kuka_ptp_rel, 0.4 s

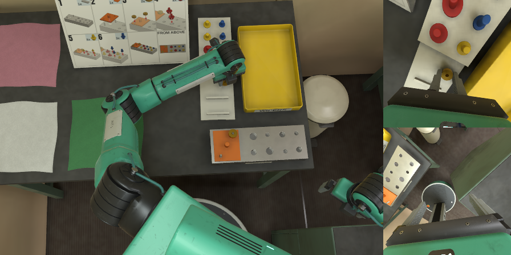R joints 76 56 -78 136 -95 96 -101, 398 -215 1094, 0 0 -100, 0 -100 0, 110. L joints 33 33 -38 90 45 -99 86, 594 274 874, -1 0 -100, 81 -58 0, 27. Torso joints 758. Base. Camera 88 72 2221, 21 15 -97, 57 -82 0

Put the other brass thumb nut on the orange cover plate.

L: PTP_REL {A1 1.73, A2 0.86, A3 1.64, A4 3.54, A5 2.12, A6 -4.34, A7 0.82}
L: GRIP(0.3)
